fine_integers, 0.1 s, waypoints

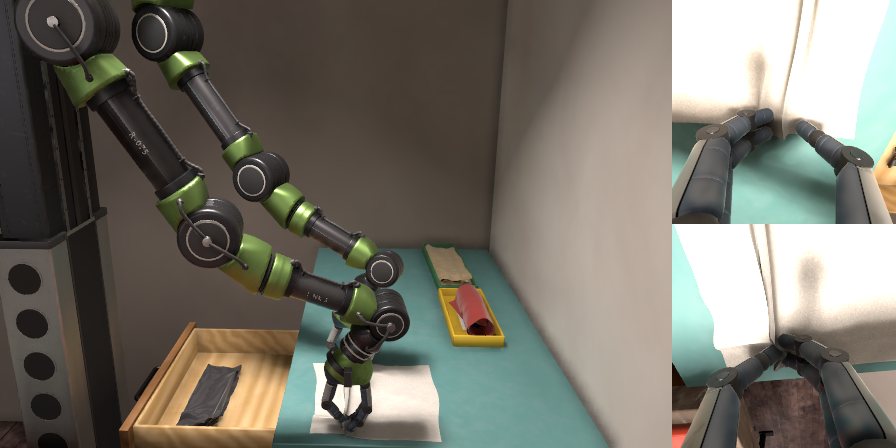R 497 -154 816, 1 0 -100, 100 0 1, 0, tips 0 -10 144, 12 2 146, -12 3 146. L 499 64 821, 1 0 -100, -100 1 -1, 24, tips 0 22 145, 12 -20 146, -12 -20 146. Base. Camera 522 -1099 1491, -5 96 -28, 100 5 -1
49699,-15375,81642,22232,22125,148,0,0,-966,14435,1152,223,14568,-1152,289,14599,49895,6388,82127,-22113,22253,-41,2439,0,2150,14528,1152,-1988,14645,-1151,-2009,14626,0,0,0

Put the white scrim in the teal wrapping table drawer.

49626,-15423,81402,22238,22133,167,0,0,1259,13249,1151,-1344,13708,-1152,-1440,13691,49397,6378,82901,-22114,22228,-54,3063,0,2448,14601,1151,-2288,14645,-1152,-2324,14662,-30,13,0
